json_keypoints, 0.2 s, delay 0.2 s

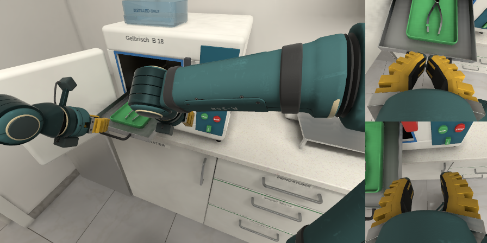R 427 -169 240, 51 -41 -76, -63 -78 0, 44. L 507 32 230, 55 -54 -63, -70 -71 0, 3. Camera 88 -35 523, 71 -32 -63, -41 -91 0
{"right": {"points": [366.0, -120.0, 331.3, 447.1, -144.4, 240.4, 406.6, -194.0, 240.1]}, "left": {"points": [441.2, 96.9, 306.3, 499.5, 23.7, 230.3, 515.5, 40.0, 230.3]}}

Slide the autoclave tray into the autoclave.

{"right": {"points": [314.0, -175.3, 327.6, 401.7, -191.1, 240.0, 363.2, -249.5, 239.9]}, "left": {"points": [416.0, 106.3, 262.1, 475.2, 32.5, 187.6, 489.5, 46.9, 187.5]}}
